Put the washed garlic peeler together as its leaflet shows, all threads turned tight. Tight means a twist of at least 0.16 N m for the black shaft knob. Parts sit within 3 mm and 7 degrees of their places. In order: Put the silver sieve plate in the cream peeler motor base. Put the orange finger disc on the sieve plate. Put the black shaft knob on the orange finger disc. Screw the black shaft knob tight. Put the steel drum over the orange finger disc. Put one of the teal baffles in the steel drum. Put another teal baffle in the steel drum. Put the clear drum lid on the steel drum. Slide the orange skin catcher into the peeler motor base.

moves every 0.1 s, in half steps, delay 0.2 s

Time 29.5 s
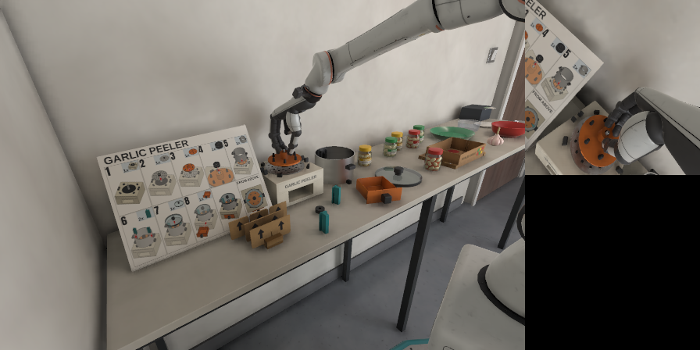C525 R513576459496600499430498571016t522548676i533589678m508581676r486561580l469560572e602485359

hold
Rt502508498i499492498m501500500
R501500498t501500500i500499500m500499500
Rt500499500i500501500m500501500
Rt500498500i500502500m499502500
Rt500498500i500502500m500503500
R502496500t500498500i500502500m500503500
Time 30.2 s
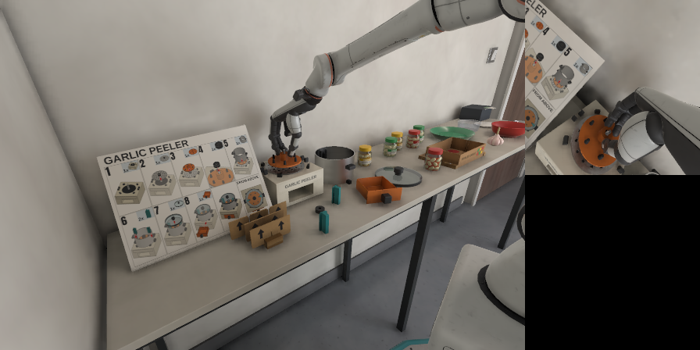C525 R513577459495600499430497571019t521546676i534591678m508581676r486561580l469560572e602485359

R503474497t500492500i500507500m500510501r500497504l501498504
R506452492500498500500i500505500m500511502r500495505l500498504
R520442473502490500500i500502500r500498508l501497508
R538450452501482498500m501504501r500499505l500499505
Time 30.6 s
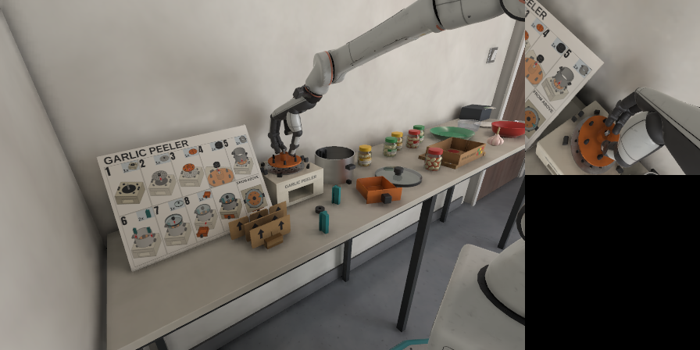C525 R514574459495600499430497571031t521541676i534596678m508589676r486559582l469558574e602485359

R554464432499478496500r500500504l501500504
R561480422499478496500r500500503l501500502
R564500417499476496500m500501500r500500503l501500502
R565516419499476496500r500500503l500500502
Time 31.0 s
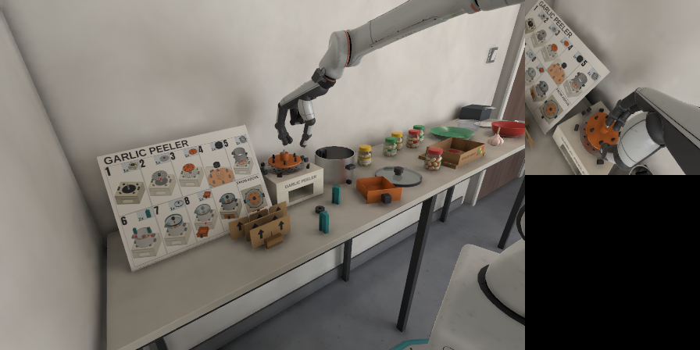C525 R522565447497600500421498561037t521537676i534596678m509595678r486557589l469557581e610482349

R558538426499474496500r500500503l500500502
R549556437499476496500
R531558460497482497500l501499501
R518548479497490497500r500500501l501499501
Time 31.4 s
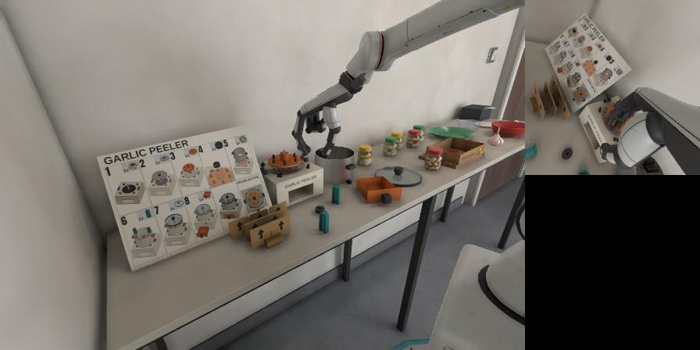C525 R535570431498600502411498546038t521537676i534596678m509596678r486557593l469556583e619480335

R509526494
R503508497
hold
R500500500
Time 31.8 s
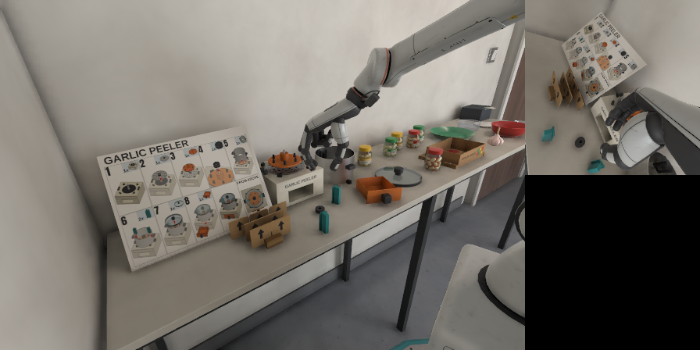C525 R539578426500600501408499540038t521537676i534596678m509596678r486557594l470555584e620480333

hold
hold
R500500500
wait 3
R499522494
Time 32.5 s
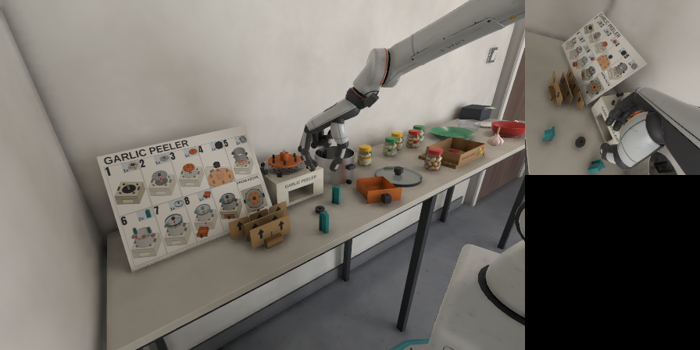C525 R539578426500600500408500540038t521537676i534596678m509596678r486557594l470555584e620480333

R495544489
R494560483
R494562483
R494566483
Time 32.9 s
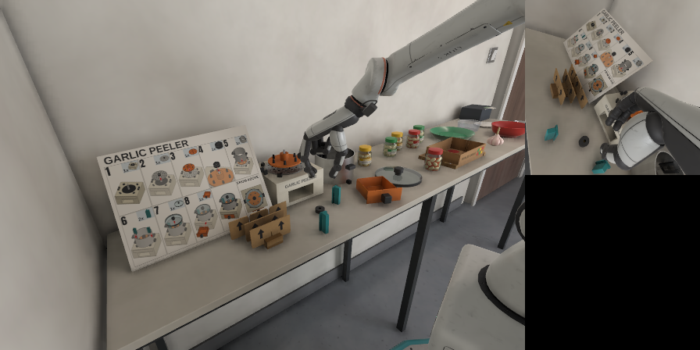C525 R538585425500600500408500540038t521537676i534596678m509596678r486557594l470555584e619480335

R492568483
R494564485
R497558486
R498548492
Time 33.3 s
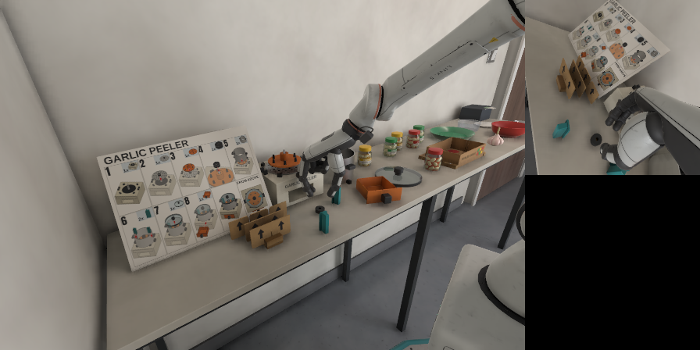C525 R536599421501600500408501540038t521537676i534596678m509596678r486557594l470555584e617480339

R499540496
R500530500
R502522500
R502510500
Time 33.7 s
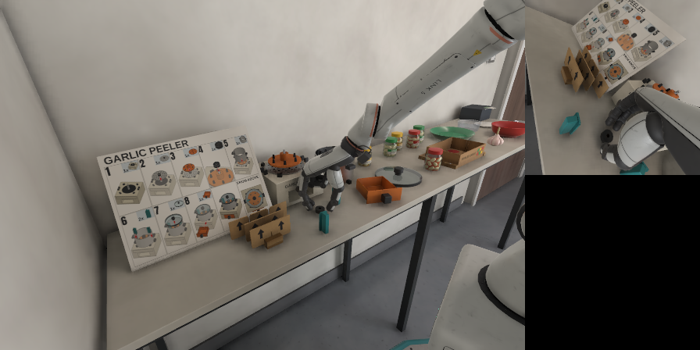C525 R535610420501600500408500540038t521537676i534596678m509596678r486557594l470555584e613481344

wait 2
Rt500504500i500494499m500495500
R503502497
Ri500494500m500495500
Rt500504500i500496500m500495500
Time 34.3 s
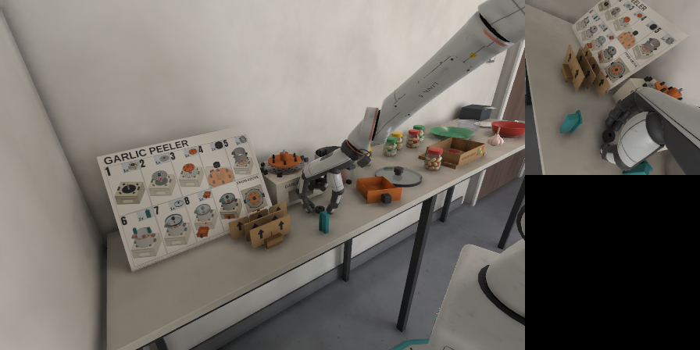C525 R535611420500600500408500540037t521537676i534595678m509595678r486557594l470555584e612481346

R500502500t500504500i500496500m500495500
Rt500505500i500495500m500495500
Rt500506500i500496500m500495500
R500498500t500506500i500495500m500495500
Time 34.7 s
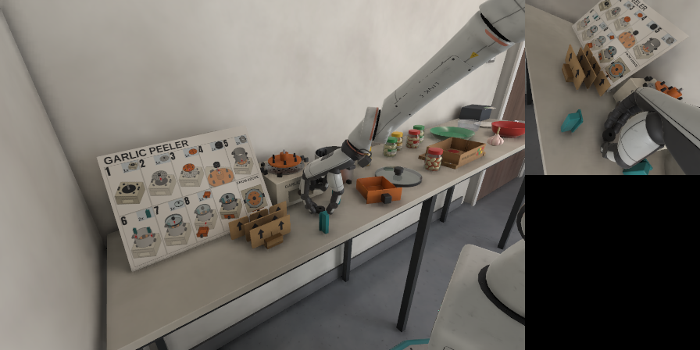C525 R536611420501600500408500540027t521540677i534588678m509588678r486557594l470555584e612481345

R500480500500498502500t500503499i500499500m500499500
R500454500500494502500t501508498i499497499m500498499r500500498l500500499
R500424500500482502500t501513496i498495498m499496497r500500496l500500496
R502408500500472500500t501514496i499494498m499494497r500500496l501500496
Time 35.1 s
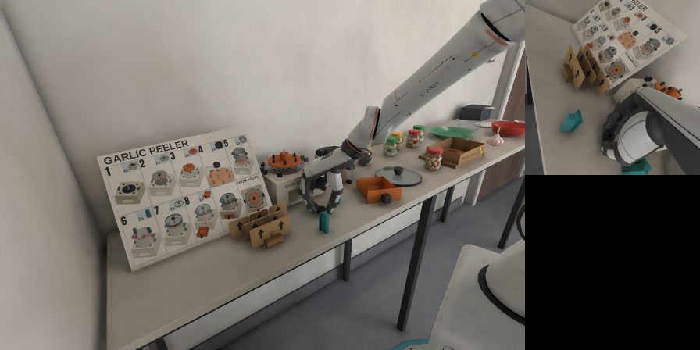C525 R536610420500600500408500540022t521541678i534585679m509585679r486557594l470555584e613481344

R504398499500468498500t501514496i499493497r500500496l501501496
R502396500500466498500r500500496l501501496
R499396504498466499500r500500496
R496402511498468499500r500501496l500501497
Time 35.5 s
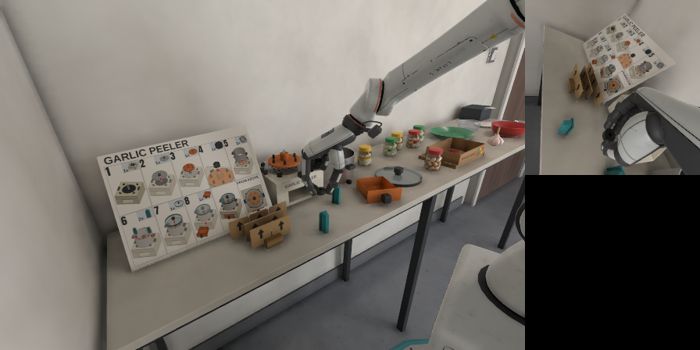C525 R536592420500600501403499523020t521543676i534585678m508585678r486557589l470556580e617480338

R489414521498466499500r500501496l500501497
R482432529498466499500
R477454541498466499500r499501497l500501497
R471472550498466499500
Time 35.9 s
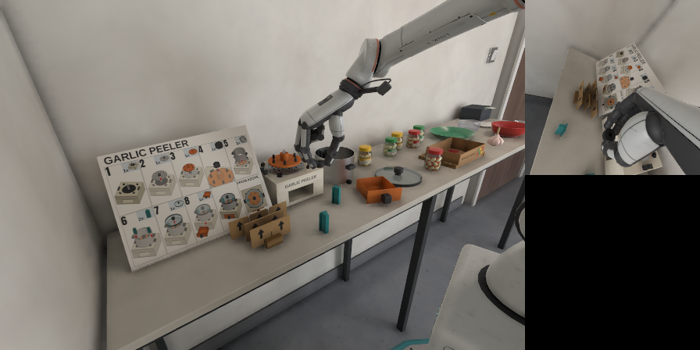C525 R534571422499600502400500497020t521543676i534585678m508585678r486557584l470557576e616480340

R459486567498464499500r499502498l500501498
R450496582500464498500
R450502582500468500500
R454502575500472500500r500502499l500501499
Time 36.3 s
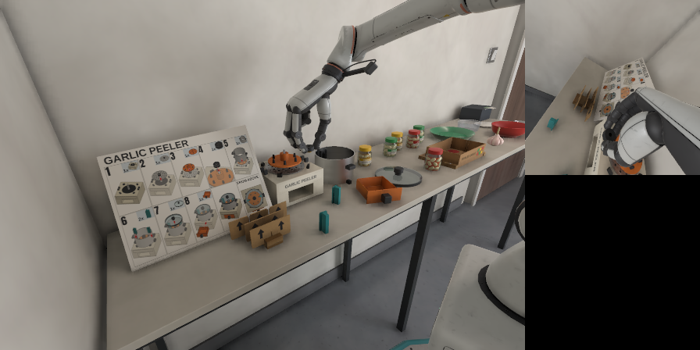C525 R527563433500600501404500471020t521543676i534585678m508585678r486558581l469558573e607484358

R460500565500474500500
R466500557500478500500
R469498553500480502500
R471502544502482501500
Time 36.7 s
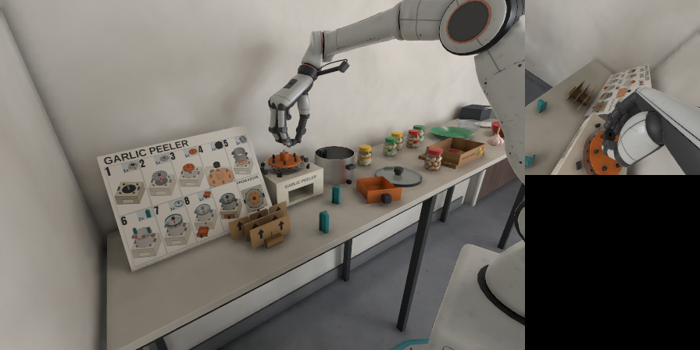C525 R517563450500600500413500450020t521543676i534585678m508585678r486561580l469560572e594497381

R479514532502486500500
R488516519500492500500
R496510509
hold
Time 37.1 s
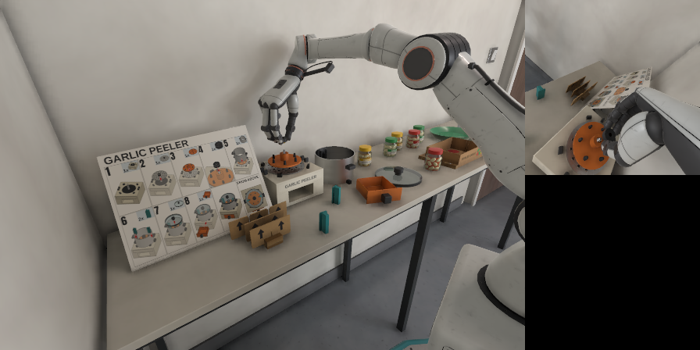C525 R511565459500600500421500439020t521543676i534585678m508585678r486561580l469560572e585512394

R501498498502500500500
hold
hold
hold
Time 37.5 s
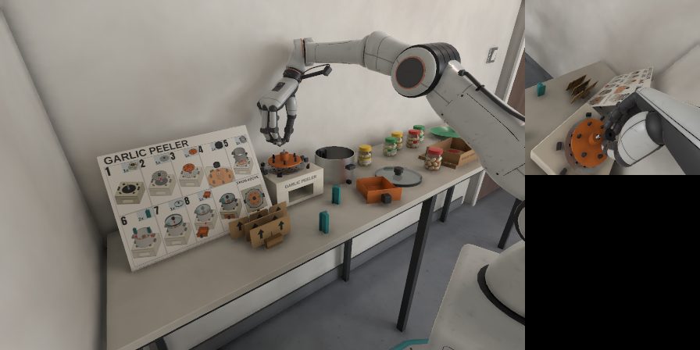C525 R510566461500600500422500438020t521543676i534585678m508585678r486561580l469560572e584514396

hold
R501496498
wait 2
R501498498
Rt500513497m500494497
